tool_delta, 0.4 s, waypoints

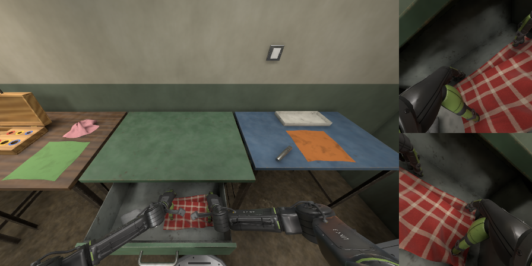R 50 772 275, -9 100 2, -1 -2 100, 96, tips 15 -12 123, 24 106 124, 7 107 125, -10 40 66, -22 39 59. L -142 772 287, 9 100 2, -1 2 -100, 96, tips 15 11 123, 21 -105 125, 4 -106 125, -12 -107 122, -28 -102 104. Base. Head 0 41. Camera 1413, 0 66 75, 100 0 0

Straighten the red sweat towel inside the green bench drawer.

R501500491501500500489t500511501i500487502m500490500r500500500l500500500 L500500502501500500500t500497501i500499500m500499500r500499499l500498499 B500500500
